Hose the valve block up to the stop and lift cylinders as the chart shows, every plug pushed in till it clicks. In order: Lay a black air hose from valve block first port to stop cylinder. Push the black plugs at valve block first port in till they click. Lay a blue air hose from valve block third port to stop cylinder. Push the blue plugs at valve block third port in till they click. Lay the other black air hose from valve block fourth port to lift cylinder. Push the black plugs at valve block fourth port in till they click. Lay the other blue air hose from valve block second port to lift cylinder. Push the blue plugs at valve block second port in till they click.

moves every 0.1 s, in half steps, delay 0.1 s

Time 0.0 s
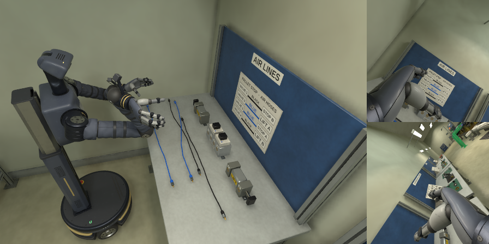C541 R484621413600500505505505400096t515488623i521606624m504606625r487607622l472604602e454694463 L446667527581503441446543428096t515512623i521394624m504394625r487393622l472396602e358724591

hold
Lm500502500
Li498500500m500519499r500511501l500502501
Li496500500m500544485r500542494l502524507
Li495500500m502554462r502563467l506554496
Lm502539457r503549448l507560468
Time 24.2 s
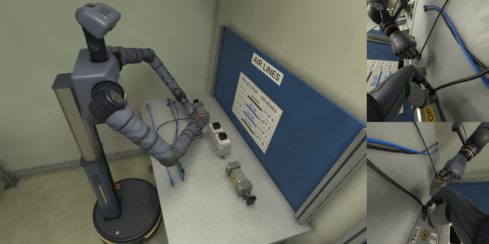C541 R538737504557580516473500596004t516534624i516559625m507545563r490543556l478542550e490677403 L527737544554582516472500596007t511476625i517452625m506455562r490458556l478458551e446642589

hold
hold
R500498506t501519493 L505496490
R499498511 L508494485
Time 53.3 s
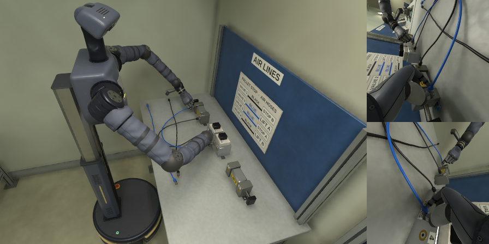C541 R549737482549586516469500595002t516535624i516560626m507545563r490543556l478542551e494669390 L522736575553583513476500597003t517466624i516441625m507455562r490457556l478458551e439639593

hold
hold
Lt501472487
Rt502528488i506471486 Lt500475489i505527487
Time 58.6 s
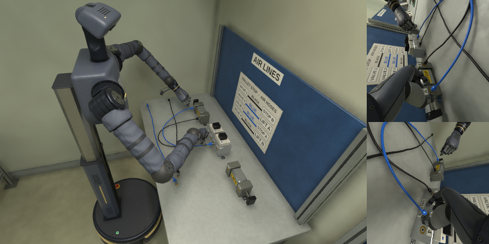C541 R538728475555584503496500600013t515527624i515566625m506543574r490540565l478540559e482676379 L512727576551581528452500588012t515472624i515434625m506457575r490460566l479461560e421633600

R469484472500538500500 L471486521500468500500
R472488472499538499500 L472490523500468500500
R472490472499538499500 L473492524500466500500
R470494470500538500500 L473492527501466499500
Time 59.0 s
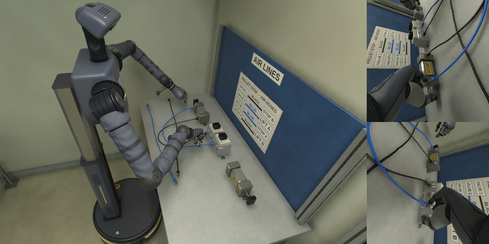C541 R531725469553584487524499597012t515527624i515566625m507543574r490540566l478540559e470683378 L506724582543581540432500573012t515472624i515434625m506457575r490460566l479461560e411635602

R470496470500536500500 L473494527503468500500
R472498472497536500500 L473498527500468500500
R472500472497538500500 L476498527500468500500
R473500470500538500500 L477500529500468500500
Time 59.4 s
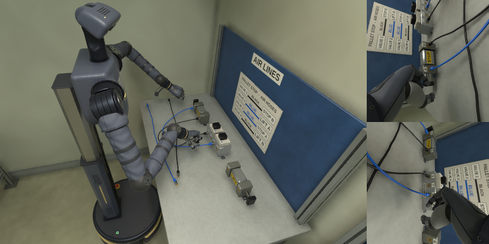C541 R525724461548584473550500587012t515527624i515566625m507543574r490540566l478540559e460689380 L500724588532581549416500555012t515472624i515434625m506457575r490460566l479461560e405636602

R473500470500536500500 L476502530500466500500
R472502469500536500500 L475502529500466500500
R473504468499538499500 L475502529501468499500
R473504470497536500500e468516518 L476504530503468500500
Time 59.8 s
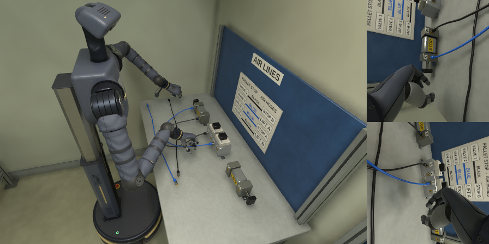C541 R519724454539584462572499570012t515527624i515566625m507543574r490540566l478540559e451693383 L494724595519581556405500532012t515472624i515434625m506457575r490460566l479461560e402637601

R472506469499536501500e472514517 L476506530501468501500
R473508468500536500500 L476506530500468500500
R473508468500538500500 L476506530500466500500
R473508468499538501500 L474508531500466500500
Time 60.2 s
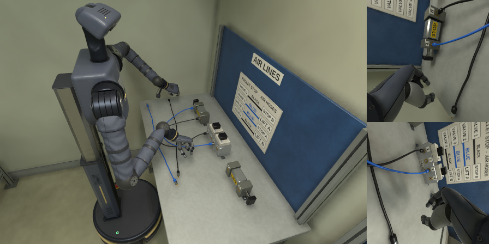C541 R512726447526584453588499547012t515527624i515566625m507543574r490540566l478540559e444696386 L488725602505581559400500508012t515472624i515434625m506457575r490460566l479461560e402637601

R472510466499536501500 L473512533500468500500
R470514465497536500500 L473514536501468501500
R469522463499536499500 L472520534501468501500
R471526462500536500500 L472526534500468500500
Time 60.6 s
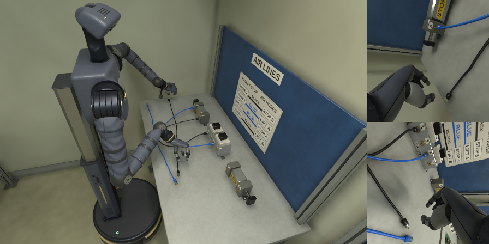C541 R506729439512584447598499522012t515527624i515566625m507543574r490540566l478540559e436698390 L481729609490581558401500484012t515472624i515434625m506457575r490460566l479461560e402639601

R475528469499526501500 L476528527500476500500
R481524479500516500500 L484524518501486501500
R491514490 L491514508
L499504501
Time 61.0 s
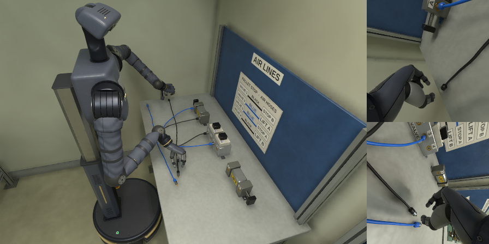C541 R501734434505584446600500508012t515527624i515566625m507543574r490540566l478540559e431698390 L477733614483581557404500472012t515472624i515434625m506457575r490460566l479461560e403642600

R501500499
L500500500
R500502500 L500502500
R500514500499500501500 L500514500499502499500
R500528500 L500528500
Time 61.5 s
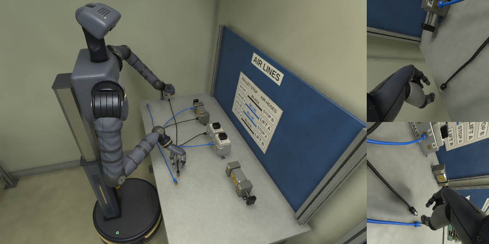C541 R501735434504584446600500508012t515527624i515566625m507543574r490540566l478540559e431698390 L477735614484581556404500472012t515472624i515434625m506457575r490460566l479461560e403643600

R500544500e503498500 L500544500500502500500
R499552501e503498500 L501552499500504500500
R500542500 L501542499
R500526500500500500500t500504500i500496500 L500526500t500497500i500504500
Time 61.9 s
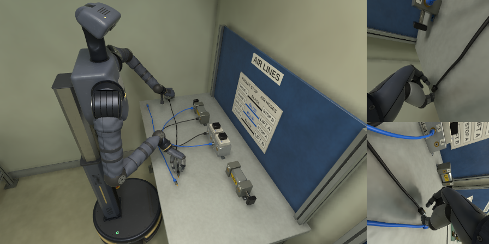C541 R501745434504584445600500508012t515527624i515566625m507543574r490540566l478540559e431698390 L478744614485581557403500474012t515472624i515434625m506457575r490460566l479461560e406648598

R499512499t500505500 L499512501
R499506499i500495500 L500504500t500497500i500505500
Rt500504500i500495500 Lt499497500i500505500
Rt500504500i500495500 Li500505500
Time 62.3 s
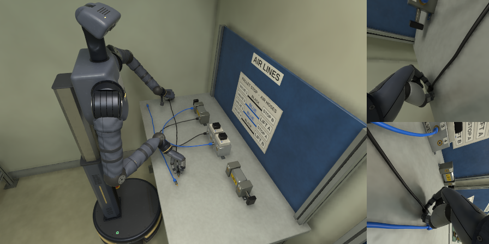C541 R501746434504583445600500508006t515532624i515562626m507543574r490540566l478540559e431698390 L478746614485581557403500474006t515469624i515439626m506457575r490460566l479461560e406649597

Rt501500500i500497500 Lt500501500i500501499
Rt501508498i502491497m500500499r500500499 L500500500t501493498i501509497m500500498r500500499l500500499
R499500499t502517494i503483493m500500497r500500497l501500498 L499500499t502484495i503516494m501500497r500500497l500500497
R495492494t502523491i504478490 L490490492t502480493i503517493
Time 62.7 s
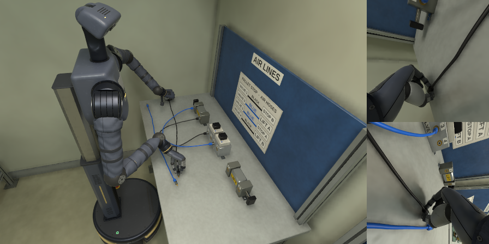C541 R501746434504584445600500508003t515533624i516559625m507544573r490540564l479540559e431698390 L478746614485581557403500474004t515469624i516442625m506456573r490460565l479461558e406649597

R491480487500498500500t502519493i503482493m500500497r500500497l501500497 L479478486t501488497i501510497m500500497r500500497l501499497
R485468478500496500500t501511496i502489496m500500497r500500497 L466466477t501491498i501508498m500500497r500500497
R479460471500494500500t501509497i502491497m500500497r500500497l500500498 L453460467500498500500m500500497r500500497l501499498
R472456463500492500500m500500497r500500497l500500498 L438456456m500500497r500500497l500500498
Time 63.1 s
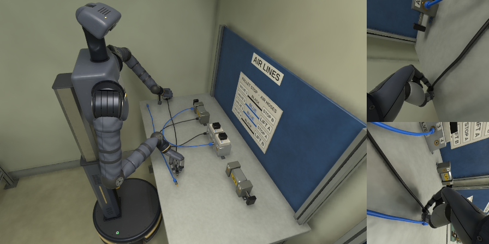C541 R498740430506584445599500511004t515533624i516559625m507544569r491540561l479540555e428696385 L471740609485581556403500474004t515468624i516441626m507456570r490460561l479460555e401644599

R465456456500490500500i501491497m500500497r500500497l500500498 L425456447t501489497i502511496m500500497r500500497l500500498
R461462452500490500500m500500497l500501498 L415464442t501486496i502513495m500500497l500500498
R458472449499490501500e478460428 L412472442t502484495i503515494m500500497r500499498l500499498
R460480447499490501500m500500497r499501499l500501498e481452426 L411480441500498500500t502482493i503517493m500500497r500499498
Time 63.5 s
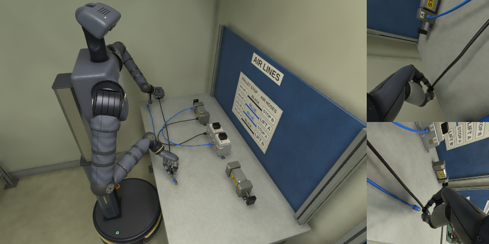C541 R490732420510584446598500518004t516533624i516560625m507544566r491540558l479541553e423689370 L454732597485581556404500474004t515468624i516442625m507456566r490460558l479459552e393635601

R460486447500490500500e479446427 L411486438t502480492i503519492l500499499
R461484446500490500500 L412486437501500501500t502479492i503520491m500499498r500499499l500499499
R464480449499486499500m500501499r500501499l500501499 L416480441501502501500
R472476460499482499500 L436476453500510500500r500499499
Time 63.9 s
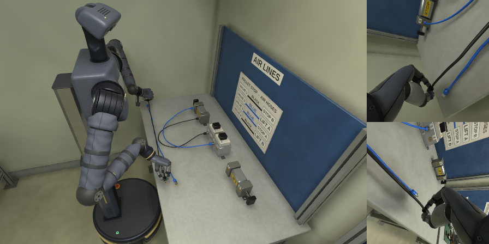C541 R482728409515584447596500527004t516533624i516560625m507544563r490541557l478541551e419676354 L435728584485581557403501474004t516467624i516442625m507455563r490459557l478458551e389632601

R486474475500478500500 L462474470499518501500
R521472497r500502499 L512474486500514503500
R557474513499494501500 L560476497r499498499
R587482521499490501500 L593484501500510500500t501486495i502513495
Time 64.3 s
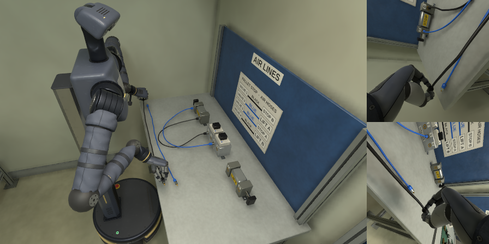C541 R486722407521583449593500537004t516533624i516560625m507545563r490543556l478542551e424670348 L436722579490581558402500482004t516467624i516442625m507455563r490458556l478458551e387629601

R599492523500482500500e569516507 L606492503500518500500t500491498i501507498m500500499
R602496523500480500500t500511497i502490497e573510506 L609496504500520500500t501490497i502509497
R601500522500480500500t500513496i502487496 L609498504500520500500t501488497i502512496
R601504522500480500500t501515495i503485495 L606502503499520499500t501486495i502515494e538526500
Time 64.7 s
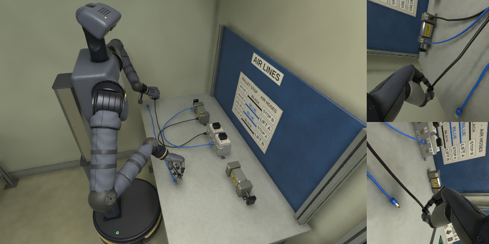C541 R508721412527583451587501550004t515533624i516560625m507545563r490543556l478542551e438673351 L459721580497581559400500496004t516467624i516441625m507455562r490457556l478458551e392634601

R601506522503478500500t502517494i503483493 L606506503499520499500t502484494i503517493
R600506520503478500500t502519493i503481492 L606506495499522499500t502482493i503518492
R596506516501476499500t502521492i503479491 L604506481500524500500t502479493i503520492
R586506511501474499500 L599504466500526500500
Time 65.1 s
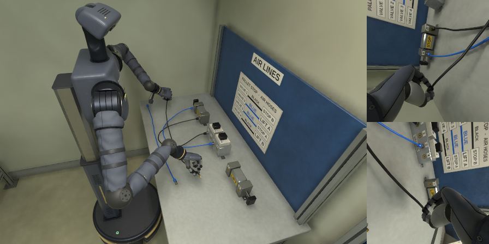C541 R529723417534583457578501563003t515534624i517559625m507545563r490543556l478542551e451674354 L482723579507581558401499512004t516467624i516442625m507455562r490457556l478458551e402642600

R578506505500472500500 L594504452499528499500
R569506499500472500500 L586504440499528499500i504521491
R561508496503470500500t505520492 L580504430499528499500e562532482
R551506491503470500500 L572502421500528500500e565528479
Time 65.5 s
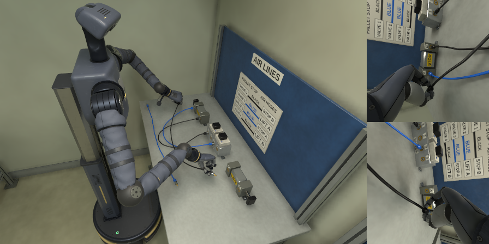C541 R545724417542583465563501578002t513535623i520559625m507545563r490543556l478542551e461670353 L502724566519581555405500532004t516467624i516441625m507455562r490457556l478458551e415650596

R543504488500470500500 L565502417501530499500e562528476
R536504483500472500500 L556502411500530500500t502483494i503517493
R532502482501472499500t506520493 L552502406499528499500t502486495i503515494
R526502481503472500500 L548502405499526499500t501492497i501509497
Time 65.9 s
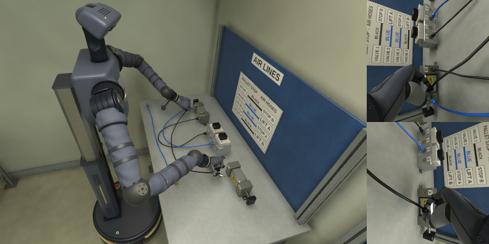C541 R554725415549583475545501589003t514535623i520559625m507545563r490543556l478542551e467661350 L516724547530581550414500552004t516467624i516441625m507455562r490457556l478458551e428656590

R521502481501472501500 L544502403499528499500
R518502478500474500500 L540500401500528500500i501508497e561514463
R514502477500474500500t506521492 L536500403500526500500t501490497i502509497e561510460
R511502476500474500500t506514495i499485494 L533500405499524499500e557510459
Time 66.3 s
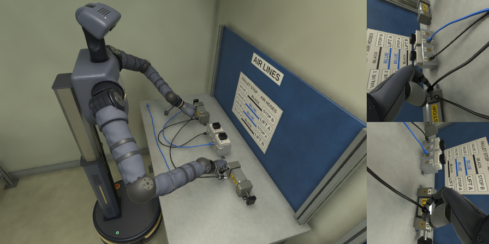C541 R558725411553583485526501597003t515534624i520559625m507545563r490543556l478542551e473651347 L525725526540581544427500568005t515468624i516441625m507455562r490457556l478458551e441660582

R511500476500476500500t505513496i498487495 L531502409500524500500t501489497i501511497e551510458
R511502476501478501500t504509498i498491497 L531502409499524501500t501491498i501508498e552508453
R512504478501476501500t501509497i500492497 L534502404499526501500t501490497i501510496e555506447
R512508481500472500500t500510497 L536506400499526499500t501487496i502513495m500500501e556504443
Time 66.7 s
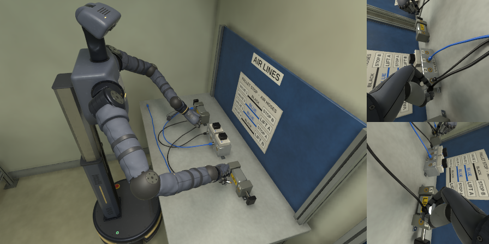C541 R561726406555584494509501600004t519533624i516560625m507545563r490543556l478542551e475648347 L532725505547581535440500580005t515468624i516441625m507455562r490457556l478458551e453662572

R514510479500472500500 L536508400499526499500t502485495i502515494
R515512478500472500500t499509497 L537512401500526500500t502483494i503517494
R515516478500472500500 L538516403500526500500t503480493i504519493
R517528480500472500500 L538526405500528500500t503479493i504520492
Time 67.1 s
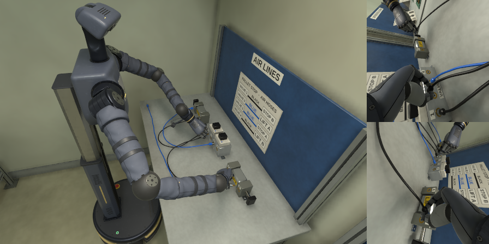C541 R564729401555584506488500599004t518533624i516560625m507545563r490543556l478542551e476654351 L541728483553581526457500590004t515467623i517441625m507455563r490457556l478458551e465662557

R521538481500474500500 L539536413499528501500
R517540489500480500500 L533538438497520500500i500521491
R512536495500488500500 L521534467499512499500t505481493
R506522500500494500500 L508522490
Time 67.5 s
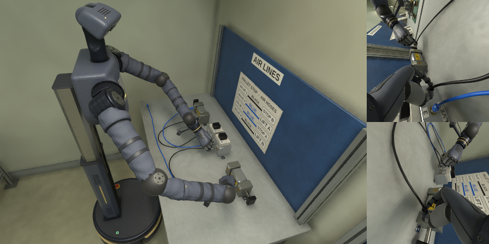C541 R568737399553583515474500596004t518533624i516560625m507545563r490543556l478542551e482661361 L548736469556581517471500596002t513466623i523442626m507455563r490457556l478458551e472662542

Rt498509497 Lt507485495i496517493
R499498501497500500500 L497500503t507491497i494510495m500500499
L499500501t507492498i495509496
Li498508497
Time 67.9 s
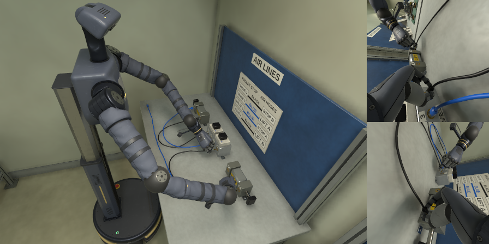C541 R568737399553584515473500596004t516534624i516560625m507545563r490543556l478542551e482661362 L548737469557581517472500596005t518468624i516442625m507455562r490457556l478458551e472662541

R500502500 Lt502490497i500507498
Lt500490497
hold
hold
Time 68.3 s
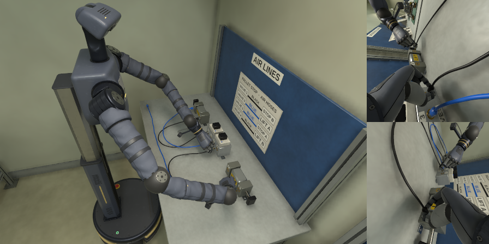C541 R568738399553584515473501596004t516534624i516560625m507545563r490543556l478542551e482661362 L548737469556581517472500596005t519467624i516441625m507455562r490457556l478458551e472662541

hold
hold
hold
L500500500t499492497m500500501
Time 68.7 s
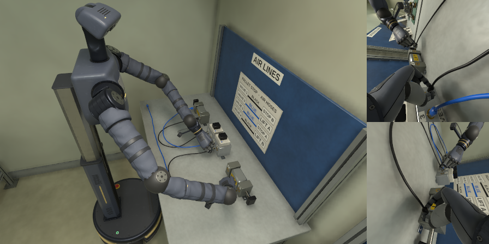C541 R568738399553584515473501596004t516534624i516560625m507545563r490543556l478542551e482661362 L548737469556581517472500596005t518467624i516441625m507455562r490457556l478458551e472662541

hold
hold
hold
R503498503 L503502494
